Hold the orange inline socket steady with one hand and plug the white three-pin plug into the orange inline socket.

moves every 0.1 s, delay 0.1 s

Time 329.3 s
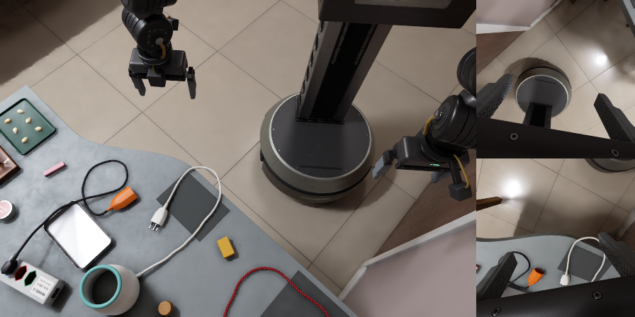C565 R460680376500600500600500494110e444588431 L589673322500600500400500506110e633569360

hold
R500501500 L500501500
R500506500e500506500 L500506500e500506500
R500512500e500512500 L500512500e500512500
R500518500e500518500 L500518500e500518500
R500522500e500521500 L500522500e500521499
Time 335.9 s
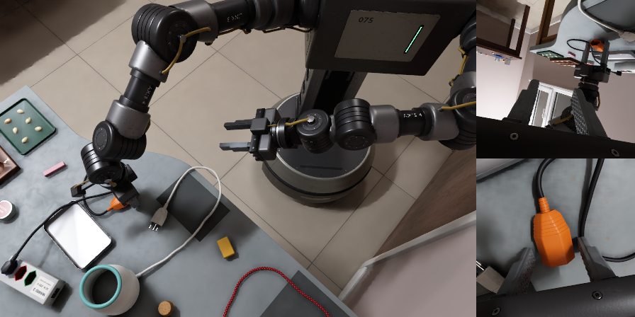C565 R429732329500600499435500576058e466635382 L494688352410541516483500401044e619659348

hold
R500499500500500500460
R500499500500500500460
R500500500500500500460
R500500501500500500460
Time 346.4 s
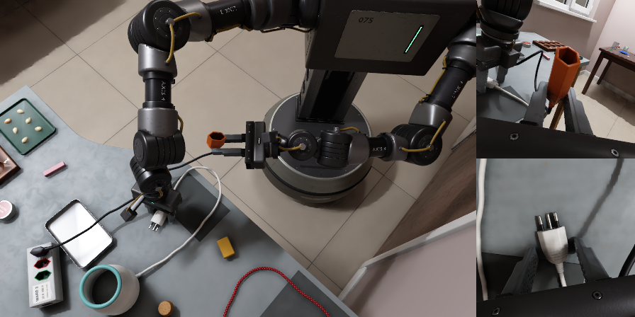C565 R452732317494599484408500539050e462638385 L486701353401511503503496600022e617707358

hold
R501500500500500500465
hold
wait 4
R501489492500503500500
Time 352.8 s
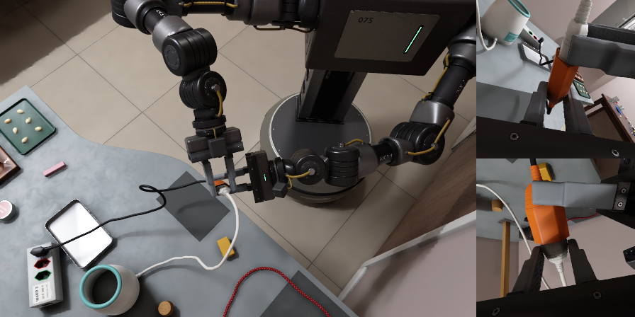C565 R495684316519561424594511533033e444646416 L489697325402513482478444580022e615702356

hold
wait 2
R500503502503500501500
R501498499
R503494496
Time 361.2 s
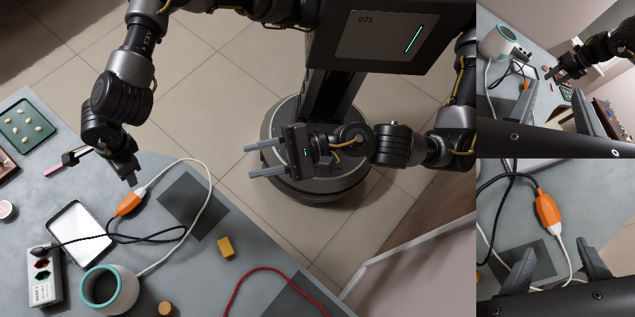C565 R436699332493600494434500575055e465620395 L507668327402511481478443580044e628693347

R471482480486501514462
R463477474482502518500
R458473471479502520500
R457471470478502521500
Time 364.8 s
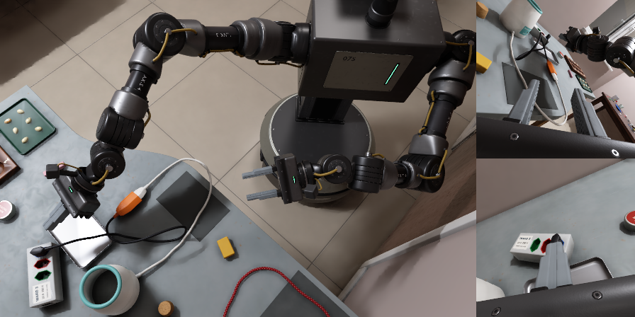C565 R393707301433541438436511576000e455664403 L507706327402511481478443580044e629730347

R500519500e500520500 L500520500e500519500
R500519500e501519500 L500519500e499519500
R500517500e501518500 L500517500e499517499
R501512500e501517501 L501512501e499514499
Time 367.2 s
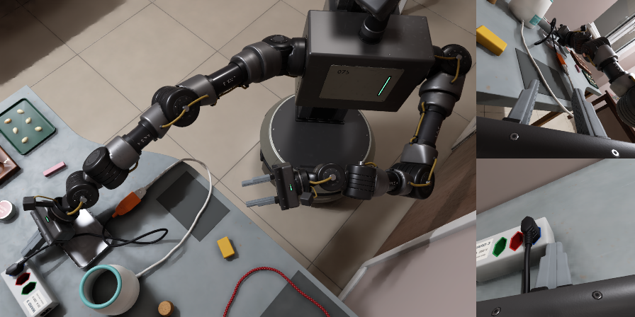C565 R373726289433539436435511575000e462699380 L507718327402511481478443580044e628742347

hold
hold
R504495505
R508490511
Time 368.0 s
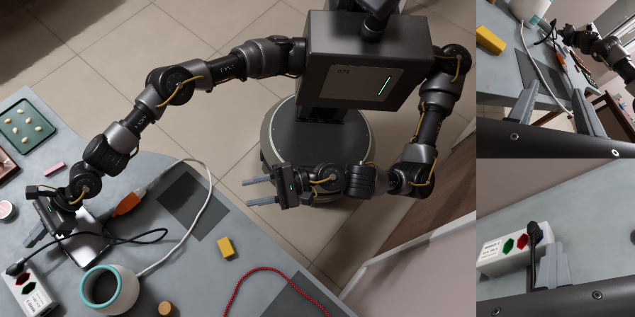C565 R376719294433538436435511575000e459687390 L507718327402511481479443580044e628742347

R503489504
hold
hold
hold
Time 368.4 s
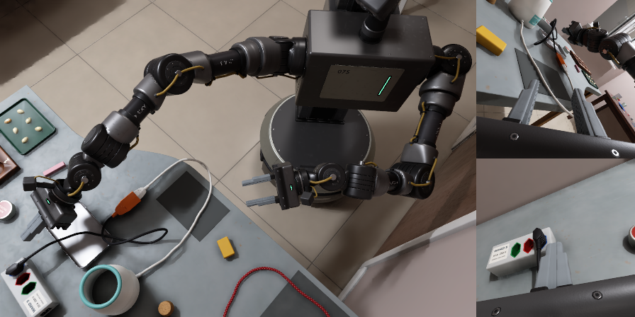C565 R377713296433538436435511575000e458683393 L507718327402511481479443580044e628742347

R506492506500500500540
R513483512500500500540
R520473519500500500540
R523469522500500500540
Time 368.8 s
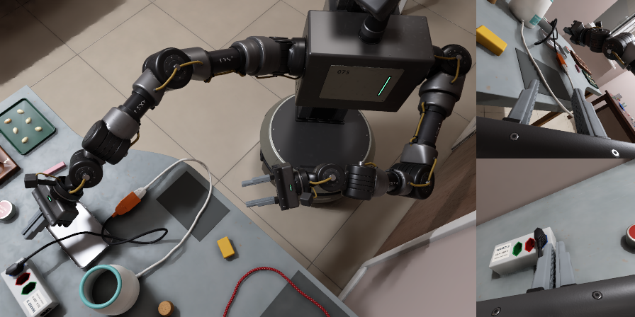C565 R379711298433538436435511575010e458680397 L506718327402511481478443580044e628742347

R525467523500500500540
R524468523500501500531
R521472520
R517479515
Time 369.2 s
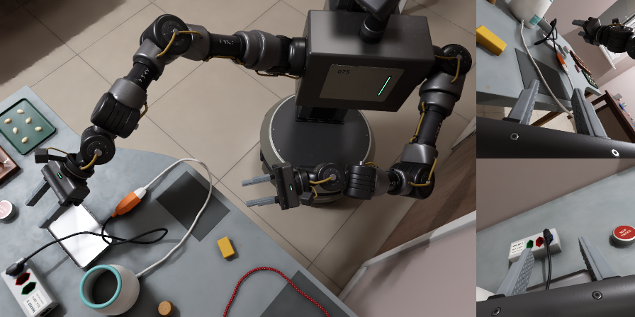C565 R389698307433538436435511575068e457669410 L507718327402511481479443580044e628743347

R509489508
hold
R500500500
hold
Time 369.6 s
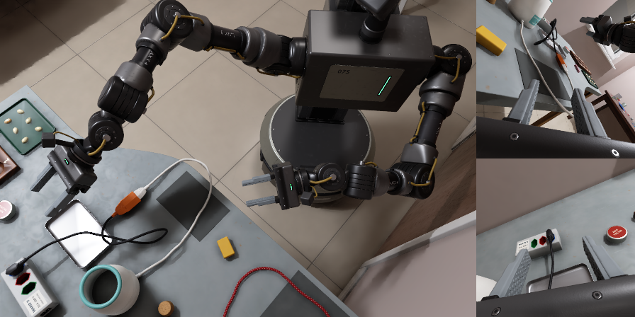C565 R393692311433538437435511576070e458665415 L507718327402511481479443580044e628743347

hold
hold
hold
hold
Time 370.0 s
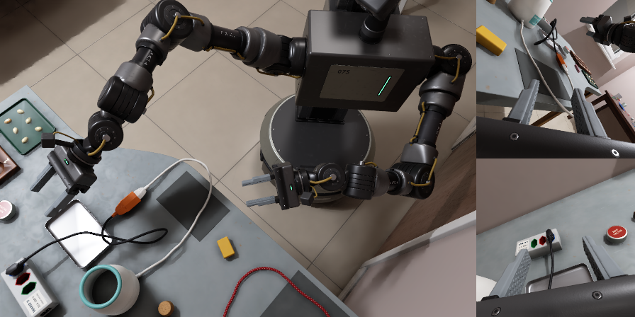C565 R393692311433538437435511576070e458665415 L507718327402511481478443580044e628742347

hold
hold
hold
hold
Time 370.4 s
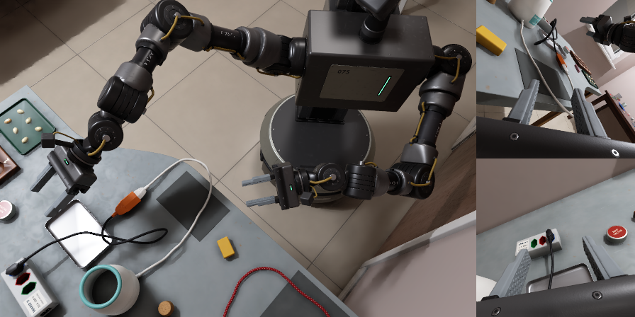C565 R393692311433538437435511576070e458665415 L507718327402511481478443580044e628742347

done
